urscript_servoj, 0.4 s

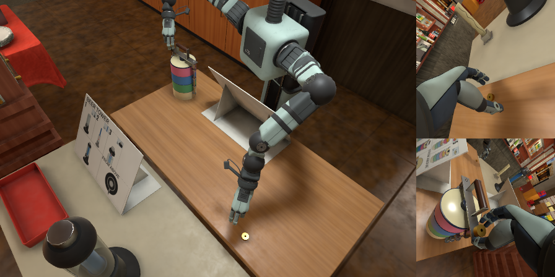R joints 141 81 62 119 69 -29 -99, 393 -287 256, -1 1 -100, 52 86 0, 33, tips 12 14 105, 20 60 106, 5 60 105, -8 35 49. L joints 133 52 7 91 33 12 -13, 510 521 98, 1 -1 -100, -71 -70 0, 57, tips 12 -3 105, 20 -72 105, 5 -73 105, -9 -34 55. Torso joints 697. Base. Camera 797 819 979, -31 -55 -77, -89 46 2
servoj([2.4592, 1.4128, 1.0890, 2.0795, 1.1964, -0.5132, -1.7304]) # right
rq_move(149) # right
set_thumb([0.012, 0.014, 0.105]) # right
set_index([0.020, 0.060, 0.106]) # right
set_middle([0.005, 0.060, 0.105]) # right
set_ring([-0.008, 0.035, 0.049]) # right
servoj([2.3272, 0.9000, 0.1154, 1.5936, 0.5759, 0.2073, -0.2269]) # left
rq_move(74) # left
set_thumb([0.012, -0.003, 0.105]) # left
set_index([0.020, -0.072, 0.105]) # left
set_middle([0.005, -0.073, 0.105]) # left
set_ring([-0.009, -0.034, 0.055]) # left
set_torso([0.697])
set_base([0.000, 0.000, 0.0000])

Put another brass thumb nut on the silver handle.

servoj([2.4511, 1.2987, 1.0828, 1.9313, 1.1725, -0.5418, -1.7360]) # right
rq_move(126) # right
set_thumb([0.013, 0.012, 0.105]) # right
set_index([0.020, 0.066, 0.105]) # right
set_middle([0.005, 0.065, 0.105]) # right
set_ring([-0.008, 0.034, 0.055]) # right
servoj([2.0871, 0.8878, 0.1706, 1.3268, 0.5785, 0.1370, -0.0751]) # left
rq_move(102) # left
set_thumb([0.013, -0.010, 0.105]) # left
set_index([0.020, -0.068, 0.105]) # left
set_middle([0.005, -0.069, 0.105]) # left
set_base([0.000, 0.000, -0.0002])
